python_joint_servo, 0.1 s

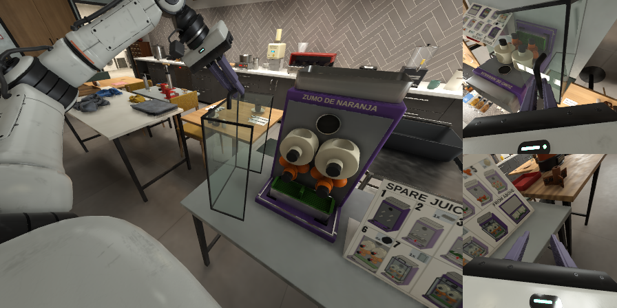R joints -24 26 -14 127 144 69 99, 404 -373 70, 69 -49 -53, -72 -55 -43, 56. L joints 133 69 -103 89 109 -79 -133, 544 373 487, 56 -28 -78, -27 83 -49, 14. Torso joints 397. Base. Head 40 36. Camera 138 57 622, 62 52 -59, 64 -77 0
right.servo_j([-0.421, 0.450, -0.242, 2.213, 2.514, 1.210, 1.731])
right.gripper.move(0.056)
left.servo_j([2.327, 1.206, -1.803, 1.546, 1.896, -1.378, -2.318])
left.gripper.move(0.014)
torso.move(0.397)
base.move(0.000, 0.000, 0.000)
head.move(0.698, 0.629)

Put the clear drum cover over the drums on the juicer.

right.servo_j([-0.425, 0.452, -0.240, 2.213, 2.514, 1.206, 1.735])
left.servo_j([2.439, 1.128, -1.843, 1.680, 1.788, -1.389, -1.904])
left.gripper.move(0.000)
